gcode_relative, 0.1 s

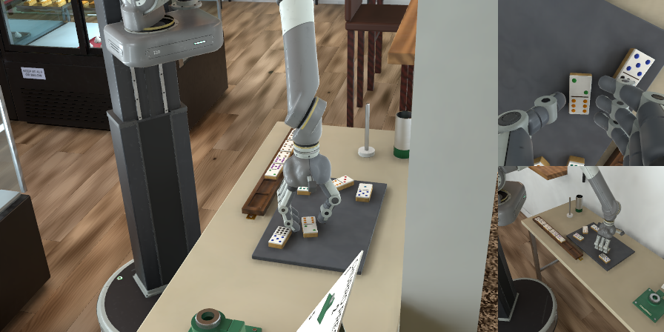R 612 145 52, 0 0 -100, -47 -88 0, 44, tips 0 -35 176, 30 33 178, 0 32 178, -30 33 178. Base. Camera 1799 -590 963, -79 39 -48, 47 88 -6

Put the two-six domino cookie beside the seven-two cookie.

G91 G1 X0.0 Y-0.1 Z-2.4 A0.0 B0.0 C0.0 S43.5
